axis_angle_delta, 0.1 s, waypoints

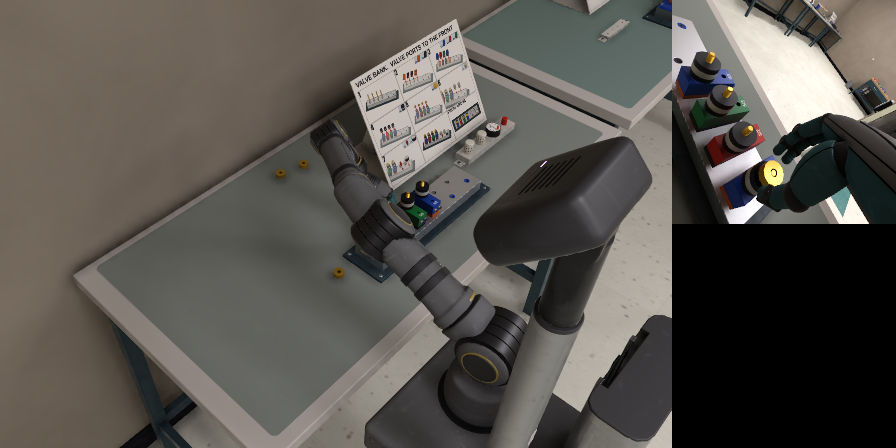R 481 -197 129, 0 -1 -100, -92 -39 0, 34, tips 12 16 105, 21 63 106, 6 63 106. Base. Camera -187 634 1173, 48 -51 -71, -72 -69 0

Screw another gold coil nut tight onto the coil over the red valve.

position: 1.2 0.1 2.1; rotation: 0.00 0.00 1.00 12.2; gripper: 3.5; thumb: 0.0 0.0 0.0; index: 0.0 0.0 0.0; middle: 0.0 0.0 0.0
base: 0.0 -0.1 0.0
